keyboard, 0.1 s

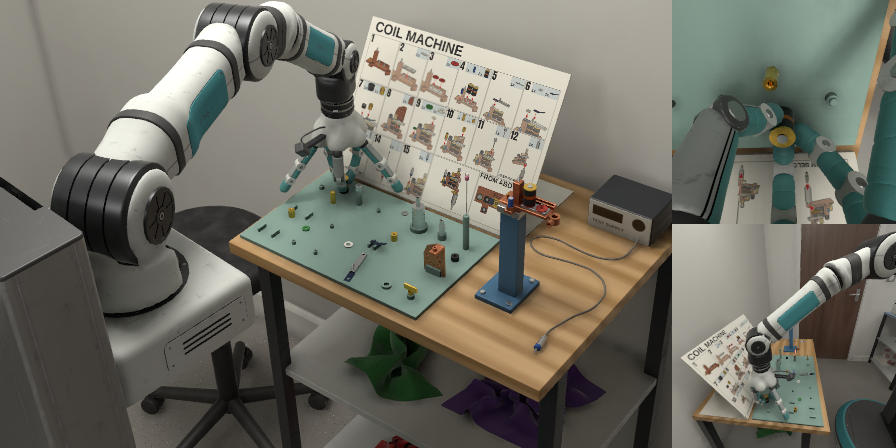R -60 1137 1689, 0 100 0, 10 0 100, 13, tips 0 -15 147, 104 -34 137, 7 11 146, -9 11 147, -104 -34 136. Base. Camera 1162, -4 59 81, 100 6 0

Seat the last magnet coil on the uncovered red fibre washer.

> x13 little 2 1 2
